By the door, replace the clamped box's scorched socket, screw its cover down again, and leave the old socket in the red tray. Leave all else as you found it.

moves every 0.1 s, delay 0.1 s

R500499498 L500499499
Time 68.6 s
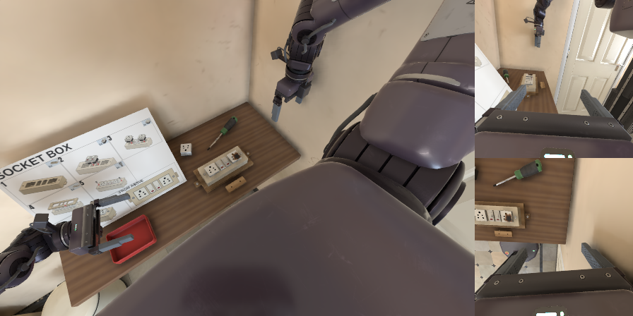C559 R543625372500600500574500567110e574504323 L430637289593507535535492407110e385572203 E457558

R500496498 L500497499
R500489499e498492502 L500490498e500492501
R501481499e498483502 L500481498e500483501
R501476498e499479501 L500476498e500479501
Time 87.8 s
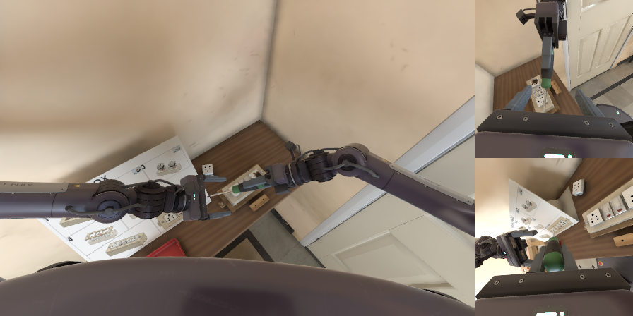C557 R507642318415552496551585515029e614585266 L492642308576558528516525405088e378560273 E504557

R492504530478500478500 L487527489490488506500
R499501529485501476500 L486528487490488506500
R507499526493502475500e460468541 L485526487490488506500e501511497
R517496524501502474500e473458530 L484524487490488507500
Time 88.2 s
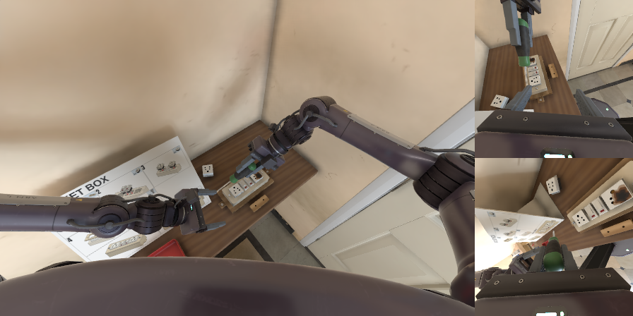C557 R504644330431569477572569492029e594579289 L487652304567567532530514406088e378563271 E504557

R526494523508502474500e482456523 L483523486491488507500
R531494524511502474500e484457517 L484522487491489507500
R532493524512501474500e481461513 L484522488491489508500
R528492522511501477500e479465511 L485519491492489507500
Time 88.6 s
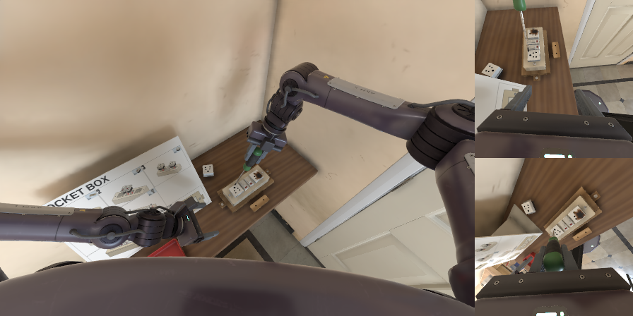C557 R515643343467593484594532491029e586561300 L479665298552579532548504412088e379566270 E504557

R523494517510501480500e479469509 L487516491494491506500
R517495511507500486500e483479506 L490511493496494504500
R511495507504500491500 L494506494497496503500e502502502
R507498502502500496500 L499503496
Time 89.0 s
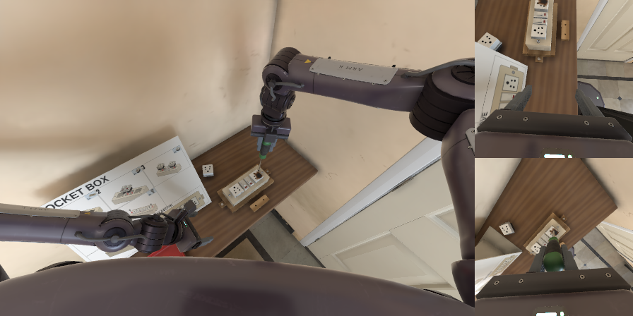C557 R525641351497600498600503492029e578548303 L473672295541586530559500419088e380568271 E504557

R503500499501500499500 L501501498
hold
hold
hold
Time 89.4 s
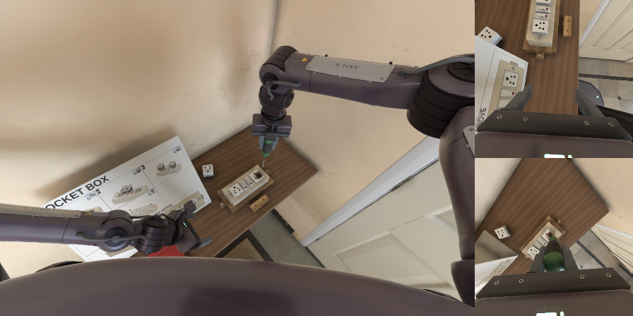C557 R526640352501600500600499492029e577547303 L472673294539587529560500420088e380569271 E504557

hold
R502499498
L502500498
R502499498
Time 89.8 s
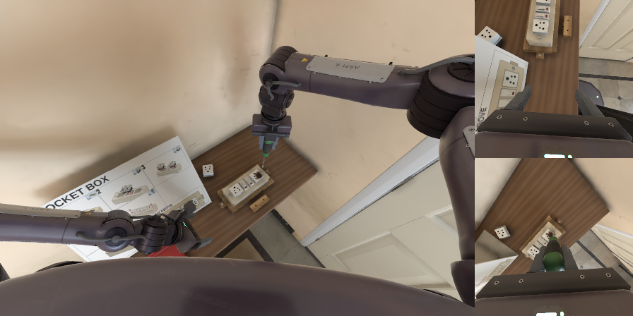C557 R526640352500600500600500492029e577547303 L472673294539587529560500420088e380569271 E504557

hold
L501499499
hold
R501501498
R501504499
